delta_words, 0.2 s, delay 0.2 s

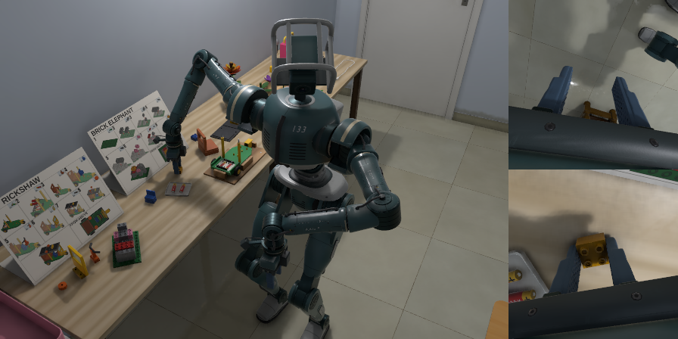R -355 1176 1640, 0 100 0, 12 0 99, 31. L 43 1089 944, 2 100 0, 39 0 92, 50. Base. Camera 1194, -1 59 81, 100 2 0

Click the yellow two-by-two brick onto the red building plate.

R up 10 close 31 B500500500
